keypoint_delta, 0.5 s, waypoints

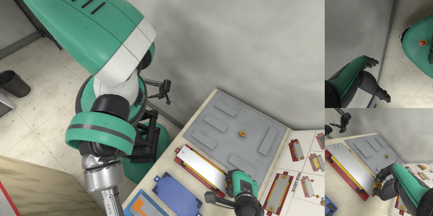R 219 636 48, 0 100 -1, 40 1 91, 18, tips 15 29 124, 24 60 125, 5 65 125, -10 43 56, -22 42 51. L -94 969 665, -79 60 9, -57 -69 -44, 96, tips 15 12 123, 21 -106 124, 4 -106 125, -13 -107 122, -28 -104 102. Base. Camera 1574, -3 86 51, 100 4 0

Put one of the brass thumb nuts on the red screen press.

R503500498529500517470500485t502516495i498492497m500491497r500500500l500500500 L501500500499500500499501500 B500500500
